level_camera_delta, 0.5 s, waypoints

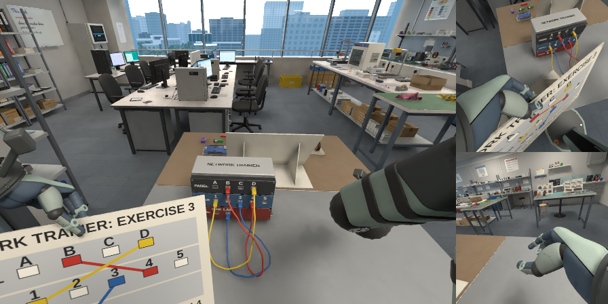R 391 391 380, 17 56 81, 98 1 -21, 19, tips 13 17 104, 13 61 105, 5 36 62, -8 34 56. L -245 279 215, 57 74 -36, 13 -51 -85, 0, tips 13 -32 103, 17 -42 105, 4 -42 103, -10 -40 102. Base. Camera 1517, 0 52 85, 100 0 0

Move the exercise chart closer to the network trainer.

R500500500500500500501t500500500i500500500m500500500r500500501 L567514502500542500500t503474486i500515492m500505498r501505498
